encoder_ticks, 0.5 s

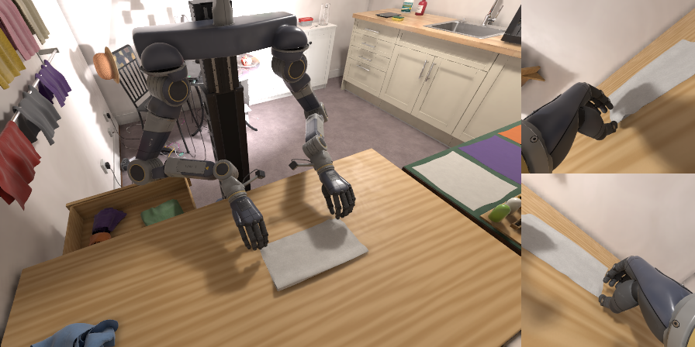R joints 66 31 -114 108 -30 -55 67, 501 -91 813, 50 4 -87, 86 6 50, 25, tips 14 27 125, 21 67 125, 4 67 125, -12 68 121, -28 69 109. L joints 92 32 -119 110 -18 -38 50, 505 176 812, 50 -4 -87, -86 6 -50, 25, tips 15 -27 124, 21 -67 125, 4 -67 125, -13 -67 122, -28 -69 110. Torso joints 531. Base. Camera 879 -232 1449, -69 27 -67, 39 92 -3
2803,2396,754,3278,1704,1425,2808,25,14,27,125,21,67,125,4,67,125,-12,68,121,-28,69,109,3095,2408,695,3300,1845,1618,2622,25,15,-27,124,21,-67,125,4,-67,125,-13,-67,122,-28,-69,110,531,0,0,2048

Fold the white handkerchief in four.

2752,2586,815,3320,2009,1497,2681,34,15,22,125,21,72,125,4,72,125,-12,72,121,-28,75,109,3098,2502,685,3369,1915,1587,2635,27,15,-26,124,21,-68,125,4,-68,125,-13,-69,122,-28,-71,110,531,0,0,2048
